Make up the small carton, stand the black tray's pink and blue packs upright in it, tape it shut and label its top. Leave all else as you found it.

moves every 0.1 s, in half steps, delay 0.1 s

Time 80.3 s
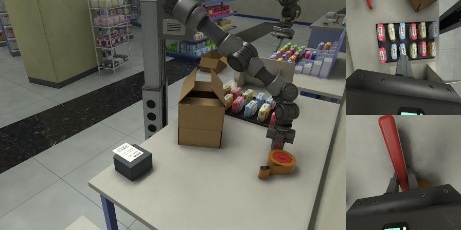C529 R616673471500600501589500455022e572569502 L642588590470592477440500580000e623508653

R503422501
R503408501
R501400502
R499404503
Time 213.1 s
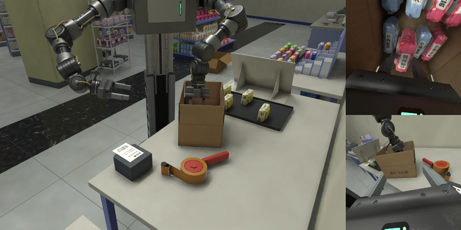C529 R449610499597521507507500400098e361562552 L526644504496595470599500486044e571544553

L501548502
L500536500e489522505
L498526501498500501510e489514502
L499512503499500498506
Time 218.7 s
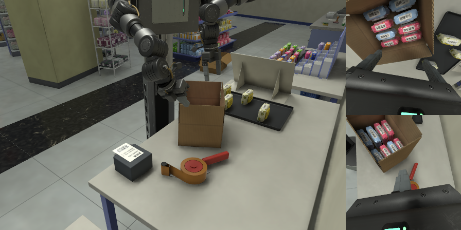C529 R514610469552580530581464454000e450533508 L548605532514598487556503583110e587507559

R548506529455468525500 L501512539505444504500
R559508532461474521500 L502520541505448504500
R569514533470480516500 L502526541505454504500
R552516524484488508500 L503524528504472502500
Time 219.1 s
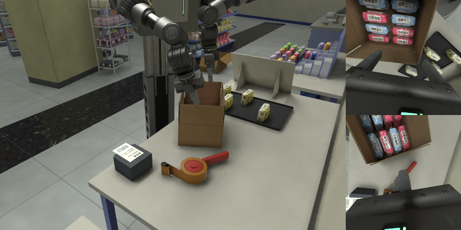C529 R525611474533593513594469483000e459523510 L548608540514599496522501598110e587508559

R526514512 L501518513
R504508502500500500500
L494502499
hold
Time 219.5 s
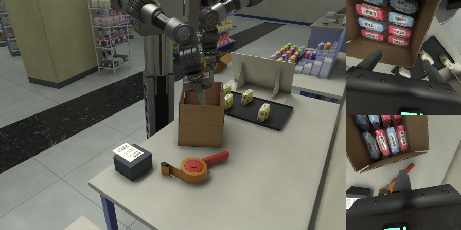C529 R530614476530595509595471488000e465524512 L548611542514599498513500599110e588512559

hold
hold
hold
R501522506 L504526500
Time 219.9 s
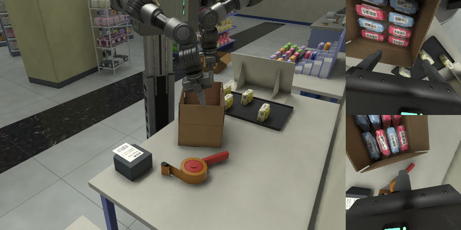C529 R530614477530595509595471487000e465524512 L548611543514599498513500599110e588512559

R500544512 L508552498
R502558515 L512568497
R505552516 L513562494
R508536533 L507542481
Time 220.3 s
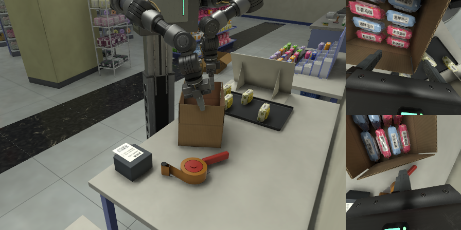C529 R530622479531595510595471487000e466528513 L550621542514599498514500599110e589518559

R508520551504500500500 L499520468
R507516561509498499500 L492508456
R507528561512496497500 L489508451e471504487
R507544550513496499500 L489514448
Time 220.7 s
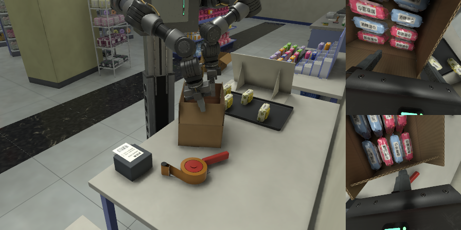C529 R532627488531594513595471487000e464531512 L550625536514599499514499599110e586523558

R506556536515496498500 L491518447
R502558515515496498500 L493522455
R498556497515496498500 L494524459
R497546483512496500500 L493532458
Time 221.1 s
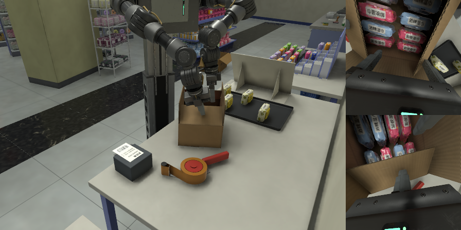C529 R533636494532592523595470487000e467539515 L549629527514599499514499599110e581526556

R497532483509496499500 L493542455
R499518487 L494554459
L495558468
L496556479
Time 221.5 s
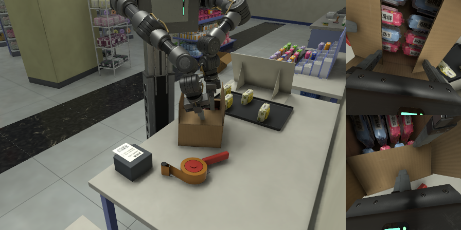C529 R532641492532590529595471487000e474547521 L548637520514599499514499599110e574532554

R500496496 L497548488
R499460498 L500530496
R496422500
R484402505495502496500e419404441
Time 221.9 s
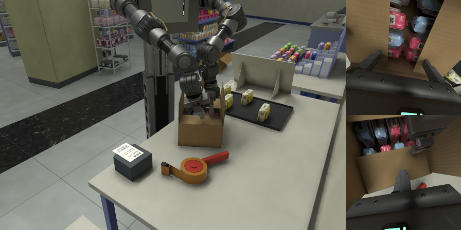C529 R532634492532590528595471487000e470541517 L547645518514599499514500599110e571539554

R474404511491504494500
R467404518488506488500
R462410523485506488500
R446432531482508485500
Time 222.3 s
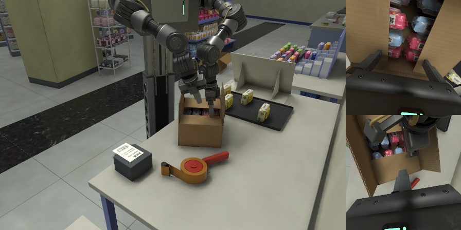C529 R527617495538590521593465486000e454528509 L547645518514599498514500599110e571539554

R431456537478510483500
R419478545479510480500e356492495
R419490547479508480500e370502502
R420504549480508482500e378516512
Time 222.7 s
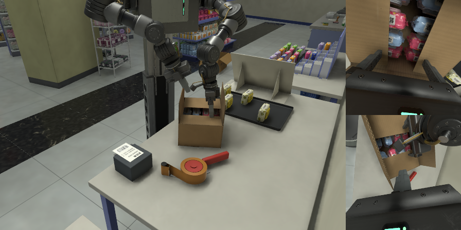C529 R514609502549587504587452487000e427521505 L547645518514599498514500599110e571539554

R424520549481508484500e389536519 L500504500
R448550541487506490500e428554516
R472574531495502496500e474562511
R492562517
